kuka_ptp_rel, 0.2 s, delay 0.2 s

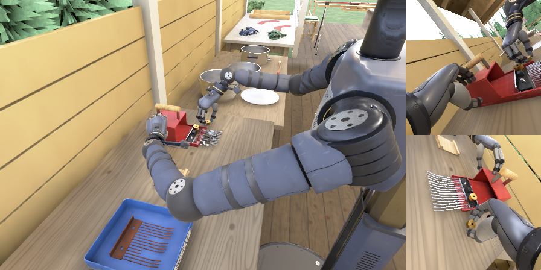R joints 32 47 -31 90 77 -66 -37, 551 -268 23, 1 2 -100, 59 81 3, 22, tips 15 27 124, 23 63 125, 6 64 125, -10 41 66, -22 39 59. L joints 57 19 -78 62 -8 19 67, 656 -69 67, 35 -63 -69, -33 61 -72, 48, tips 15 -15 124, 21 -78 125, 4 -79 126, -13 -79 122, -28 -81 110. Torso joints 736. Base. Camera 157 630 628, 35 -74 -57, -91 -42 0

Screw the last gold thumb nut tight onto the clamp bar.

R: PTP_REL {A1 0.26, A2 0.11, A3 0.04, A4 0.35, A5 0.01, A6 -0.33, A7 0.42}
R: GRIP(4.4)
R: SET_thumb({thumb_x -0.7, thumb_y -1.5, thumb_z -0.2})
R: SET_index({index_x 0.5, index_y -0.6, index_z 0.1})
R: SET_ring({ring_x 0.0, ring_y 0.0, ring_z -2.1})
R: SET_little({little_x 0.2, little_y 0.0, little_z -1.3})
L: GRIP(33.2)
